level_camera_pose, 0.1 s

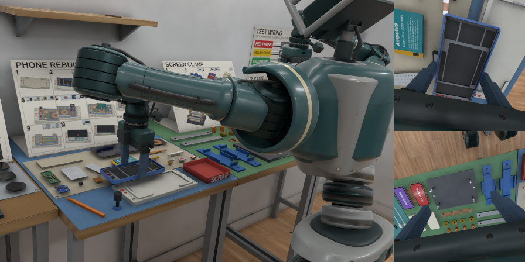R 343 189 1204, 0 100 0, -74 0 -67, 110. L -127 419 905, 0 100 1, 67 1 -74, 79. Base. Camera 460, 4 31 95, 99 -11 0
R586547551500600500426500433110 L468605476500600501567501426079 B500500500

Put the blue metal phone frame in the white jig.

L480605472500600501567500426068
